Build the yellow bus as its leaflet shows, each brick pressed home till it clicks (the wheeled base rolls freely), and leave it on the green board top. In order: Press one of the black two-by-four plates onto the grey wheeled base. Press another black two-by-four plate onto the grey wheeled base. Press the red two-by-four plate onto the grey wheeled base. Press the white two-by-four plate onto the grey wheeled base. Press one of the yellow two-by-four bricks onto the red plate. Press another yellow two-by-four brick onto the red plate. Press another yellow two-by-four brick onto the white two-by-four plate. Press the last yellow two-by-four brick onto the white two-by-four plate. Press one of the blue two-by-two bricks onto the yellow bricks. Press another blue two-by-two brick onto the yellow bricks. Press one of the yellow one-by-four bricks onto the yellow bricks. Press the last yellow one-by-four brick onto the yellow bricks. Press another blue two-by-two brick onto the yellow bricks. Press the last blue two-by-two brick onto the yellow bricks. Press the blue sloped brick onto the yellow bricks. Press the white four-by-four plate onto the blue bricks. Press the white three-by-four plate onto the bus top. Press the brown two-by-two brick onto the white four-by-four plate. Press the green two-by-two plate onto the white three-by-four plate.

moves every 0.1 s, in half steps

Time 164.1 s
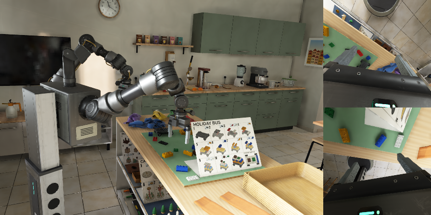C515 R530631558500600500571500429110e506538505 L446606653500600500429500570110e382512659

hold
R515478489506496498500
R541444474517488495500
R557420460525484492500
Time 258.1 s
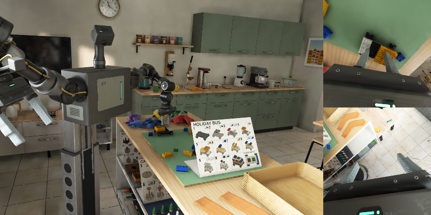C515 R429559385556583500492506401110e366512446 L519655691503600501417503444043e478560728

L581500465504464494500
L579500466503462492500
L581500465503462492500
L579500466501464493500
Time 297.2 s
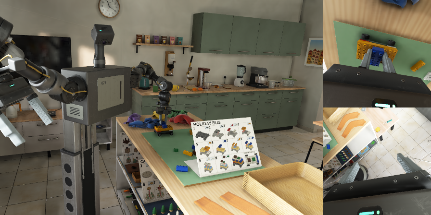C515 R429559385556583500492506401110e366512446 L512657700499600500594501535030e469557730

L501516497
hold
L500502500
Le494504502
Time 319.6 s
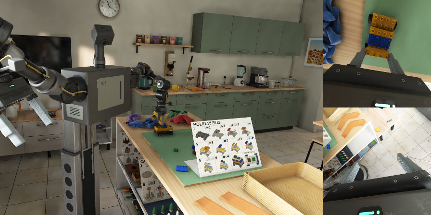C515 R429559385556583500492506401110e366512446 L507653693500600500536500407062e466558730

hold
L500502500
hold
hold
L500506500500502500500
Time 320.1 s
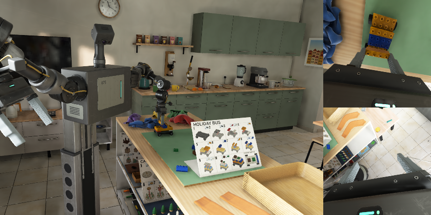C515 R429559385556583500492506401110e365512446 L507653693500600500536500407062e466558730

L500512500
L500518500500502500500
L502522499
L503520501
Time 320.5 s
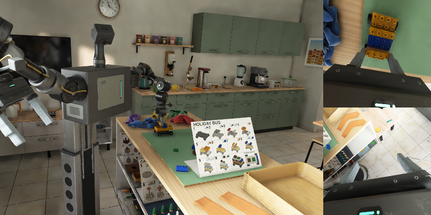C515 R429559385556583500492506401110e365512446 L507656693500600500535500406062e468558730

L503514501
L503510501
L500508500
L500506500
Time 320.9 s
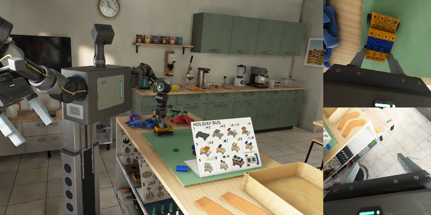C515 R429559385556583500492506401110e365512446 L507659693500600500535500406062e469559730

L499504498
L500506500
L500510500
L501514502
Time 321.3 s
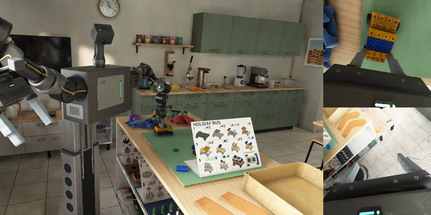C515 R429559385556583500492506401110e365512446 L507659693500600500535500406062e469559730

L501518502
hold
hold
L500508500
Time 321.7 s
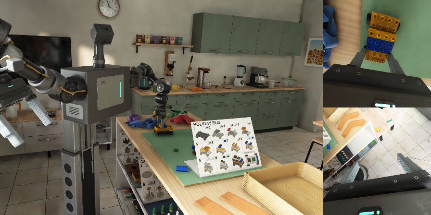C515 R429560385556583500492506401110e365512446 L507660693500600500535500406062e470559730

L500502500
L501500502
hold
L500500500
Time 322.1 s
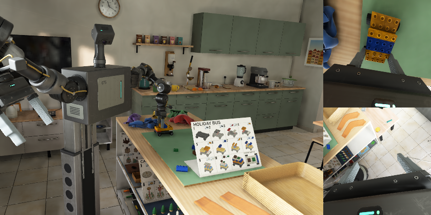C515 R429559385556583500492506401110e365512446 L507660693500600500535500406062e469559730

hold
hold
L500500500
hold
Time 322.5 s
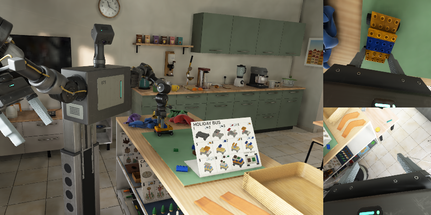C515 R429559385556583500492506401110e365512446 L507660693500600500535500406062e470559730

hold
L500500500500500500510
L500500500500500500509
hold
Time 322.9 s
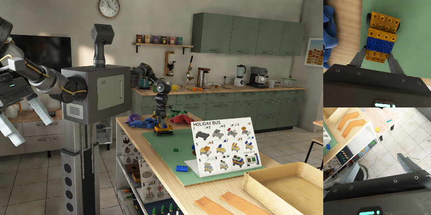C515 R429559385556583500492506401110e365512446 L507660693500600500535500406062e470559730

hold
hold
hold
L500480500
L502462499e487494501
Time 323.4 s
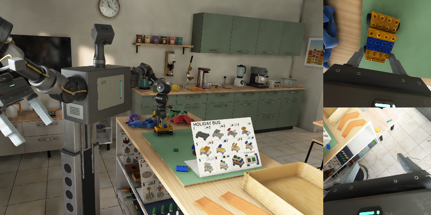C515 R429559385556583500492506401110e365512446 L507659693500600500535500406071e469559730

L514458496
L529466492500500500472
L548474486500502500500e546486491
L566482482e567488484
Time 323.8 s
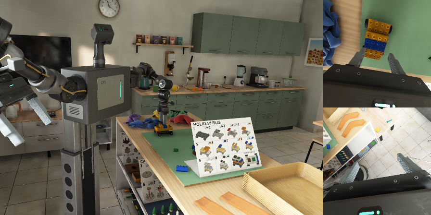C515 R429559385556583500492506401110e365512446 L512651692501600500534499406059e472557729

L587492476501502502500e585500481
L601498472501502502500
L607500471
L607500471500502500500
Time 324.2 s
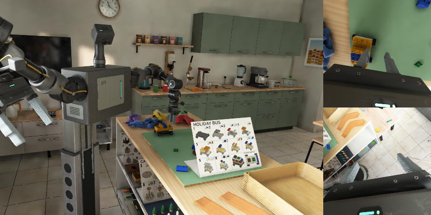C515 R429559385556583500492506401110e365512446 L529650687499600500533500406043e491559724

L607500471
L607502471501502497500
L603512471501504497500
L599524473
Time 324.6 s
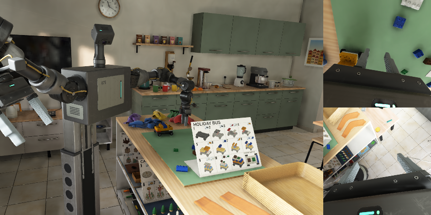C515 R429559385556583500492506401110e365512446 L554651681500600499531500405043e508564715

L592538476
L586550478502502499500e570522440
L573558482e560522442
L560554487501502497500
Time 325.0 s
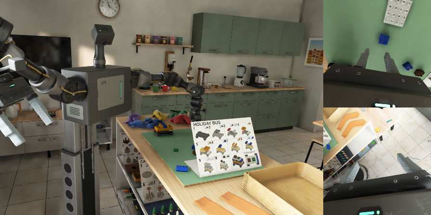C515 R429559385556583500492506401110e366512446 L571660676499600500530500405043e522569702

L540546492
L528534495
L514518498
hold
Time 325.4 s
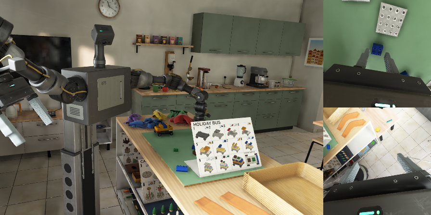C515 R429559385556583500492506401110e366512446 L578668674500600500530500405043e527573696

L501500502
hold
hold
L498512501500502500500
L498522501
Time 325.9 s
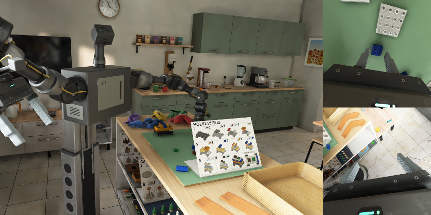C515 R429559385556583500492506401110e366512446 L578668675500600500529500404043e527573696

L498528501
L500524500
L500520500
L500512500
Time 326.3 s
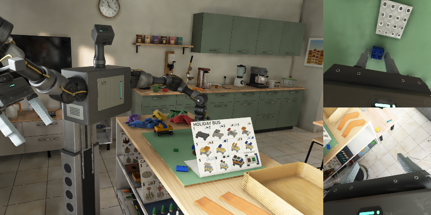C515 R429559385556583500492506401110e366512446 L578674675500600500529500404043e528575695

L500506500
hold
hold
L500500500500500500460
L500500500500500500460
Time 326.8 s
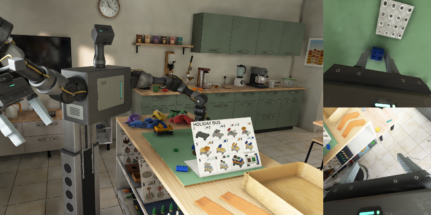C515 R429559385556583500492506401110e366512446 L578675675500600500529500404043e528576695

L500500500500500500460
L500500500500500500460
hold
hold
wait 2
